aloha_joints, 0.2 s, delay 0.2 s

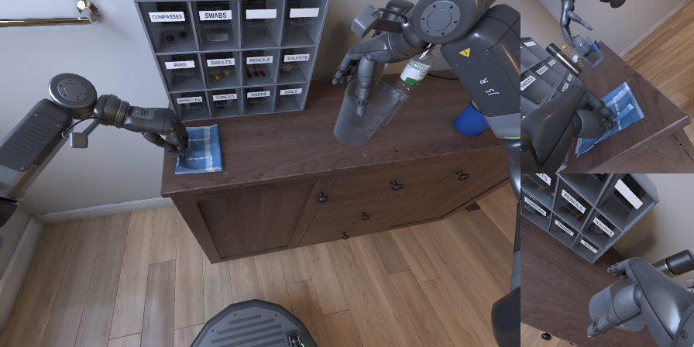R joints 85 57 -45 108 -115 95 -141, 540 -300 165, 0 0 -100, 100 0 0, 96, tips 15 -12 123, 21 106 124, 4 106 125, -13 107 122, -28 104 102. L joints 73 34 -53 74 110 -76 -63, 564 100 24, -2 -30 -95, 4 95 -30, 0, tips 15 -41 125, 22 -51 126, 4 -48 126, -13 -47 122, -27 -49 109. Torso joints 169. Camera 165 -17 438, 57 -14 -81, -19 -98 4
[1.281, 0.589, -0.918, 1.300, 1.924, -1.329, -1.094, 0.00, 0.015, -0.041, 0.125, 0.022, -0.051, 0.126, 0.004, -0.048, 0.126, -0.013, -0.047, 0.122, -0.027, -0.049, 0.109, 1.477, 0.999, -0.786, 1.893, -2.012, 1.660, -2.457, 1.00, 0.015, -0.012, 0.123, 0.021, 0.106, 0.124, 0.004, 0.106, 0.125, -0.013, 0.107, 0.122, -0.028, 0.104, 0.102, 0.169]

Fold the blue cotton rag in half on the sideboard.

[1.329, 0.579, -0.961, 1.300, 1.864, -1.359, -1.044, 0.32, 0.015, -0.023, 0.124, 0.021, -0.069, 0.126, 0.004, -0.068, 0.125, -0.012, -0.069, 0.122, -0.028, -0.070, 0.109, 1.477, 0.999, -0.786, 1.893, -2.012, 1.660, -2.457, 1.00, 0.015, -0.012, 0.123, 0.021, 0.106, 0.124, 0.004, 0.106, 0.125, -0.013, 0.107, 0.122, -0.028, 0.104, 0.102, 0.169]
